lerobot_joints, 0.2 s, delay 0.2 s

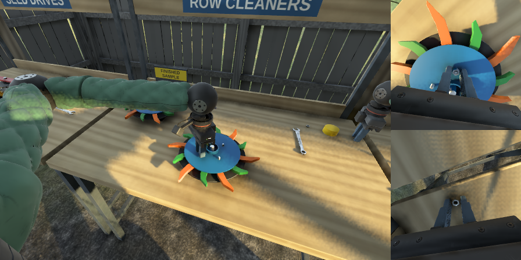R joints 98 50 -110 78 -82 77 -58, 908 -454 13, 0 0 -100, -99 10 0, 21. L joints 86 50 -87 132 87 -91 -148, 565 147 68, 0 0 -100, 76 65 0, 19. Torso joints 598. Base. Camera 145 26 518, 74 25 -63, 31 -95 0
{"right_j1.pos": 97.6, "right_j2.pos": 50.0, "right_j3.pos": -109.8, "right_j4.pos": 77.8, "right_j5.pos": -82.3, "right_j6.pos": 76.9, "right_j7.pos": -58.1, "right_grip.pos": 19, "left_j1.pos": 85.7, "left_j2.pos": 50.4, "left_j3.pos": -87.3, "left_j4.pos": 131.8, "left_j5.pos": 87.1, "left_j6.pos": -91.4, "left_j7.pos": -148.1, "left_grip.pos": 17, "t1.pos": 597.7, "forward.pos": 0.0, "left.pos": 0.0, "turn_left.pos": 0.0}

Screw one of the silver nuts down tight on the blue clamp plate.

{"right_j1.pos": 97.6, "right_j2.pos": 50.0, "right_j3.pos": -109.8, "right_j4.pos": 77.8, "right_j5.pos": -82.3, "right_j6.pos": 77.0, "right_j7.pos": -58.1, "right_grip.pos": 19, "left_j1.pos": 85.1, "left_j2.pos": 50.5, "left_j3.pos": -86.5, "left_j4.pos": 131.8, "left_j5.pos": 87.0, "left_j6.pos": -91.6, "left_j7.pos": -99.1, "left_grip.pos": 17, "t1.pos": 596.3, "forward.pos": 0.0, "left.pos": 0.0, "turn_left.pos": 0.0}
